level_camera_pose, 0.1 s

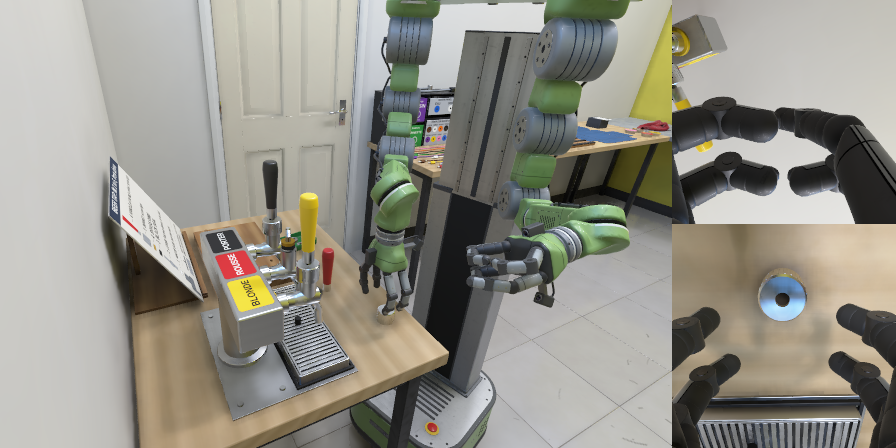R 129 530 700, 0 100 0, 47 0 -89, 76, tips 19 -49 147, 18 42 147, -18 40 147, -18 -41 147. L 218 312 459, -91 16 -39, 32 -35 -88, 0, tips 0 0 146, 18 -11 108, -18 -11 108, -18 11 108. Base. Camera 605, 2 45 89, 100 -4 0
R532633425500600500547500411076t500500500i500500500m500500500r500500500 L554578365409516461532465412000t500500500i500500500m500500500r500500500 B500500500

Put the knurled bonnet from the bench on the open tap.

R532634425500600500547500411058t500509500i500490500m500495500r500505500 Lt500499500i500499501m500499500r500500501
